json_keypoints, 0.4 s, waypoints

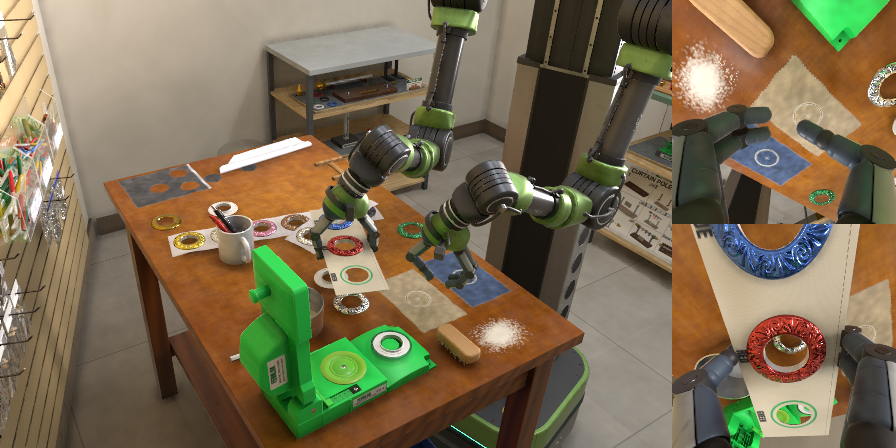R 587 -121 102, 0 -2 -100, -80 60 -1, 79, tips 0 -48 144, 12 48 145, -12 48 145. L 515 68 81, 2 2 -100, 34 -94 -1, 25, tips 0 21 130, 12 -20 130, -12 -20 130. Base. Camera 1387 572 827, -63 -57 -53, -67 74 1
{"right": {"points": [586.8, -118.7, 221.8, 626.1, -151.1, 102.4, 547.2, -91.4, 101.2], "thumb": [0.0, -48.2, 144.5], "index": [11.5, 47.8, 145.5], "middle": [-11.5, 47.8, 145.4]}, "left": {"points": [512.6, 65.8, 200.6, 522.2, 46.7, 80.4, 507.2, 88.7, 80.8], "thumb": [0.0, 21.3, 129.5], "index": [11.5, -20.3, 130.2], "middle": [-11.5, -20.3, 130.5]}, "base": [0.0, 0.0, 0.000]}

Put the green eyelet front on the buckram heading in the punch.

{"right": {"points": [627.9, -32.3, 192.7, 664.2, -56.1, 73.2, 591.1, -14.8, 72.3], "thumb": [0.0, -18.5, 140.2], "index": [11.5, 24.7, 144.4], "middle": [-11.5, 25.1, 144.4]}, "left": {"points": [400.1, 58.2, 200.7, 406.5, 37.2, 80.7, 394.2, 79.5, 80.7], "thumb": [0.0, 21.0, 129.9], "index": [11.5, -20.4, 130.1], "middle": [-11.5, -20.1, 130.6]}, "base": [-0.1, -0.1, 0.000]}
